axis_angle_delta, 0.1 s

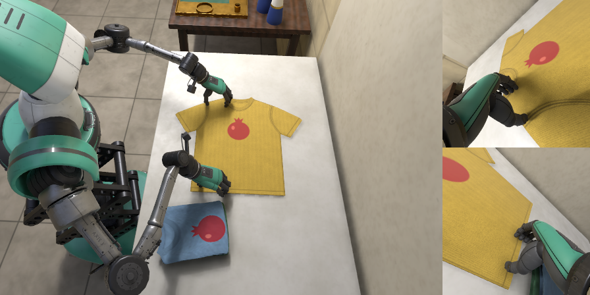R 454 -209 16, 0 -1 -100, 95 -32 0, 62, tips 15 8 124, 21 85 126, 4 85 125, -12 86 122, -27 85 110. L 571 145 16, 0 -1 -100, -95 32 0, 62, tips 15 -8 125, 21 -85 126, 4 -85 125, -12 -86 122, -27 -88 109. Camera 340 -643 974, 17 51 -85, 96 -28 2

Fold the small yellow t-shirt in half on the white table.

right position: 0.0 0.0 -0.4; rotation: 0.09 1.00 0.00 0.4; gripper: 6.2; thumb: 0.0 0.1 0.0; index: 0.0 0.0 0.0; middle: 0.0 0.0 0.0; ring: 0.0 0.0 0.0; little: -0.1 0.4 -0.2
left position: 0.0 0.0 -0.4; rotation: 0.78 0.63 -0.01 0.6; gripper: 6.2; thumb: 0.0 0.0 0.0; index: 0.0 0.0 0.0; middle: 0.0 0.0 0.0; ring: 0.0 0.0 0.0; little: 0.0 -0.1 0.0
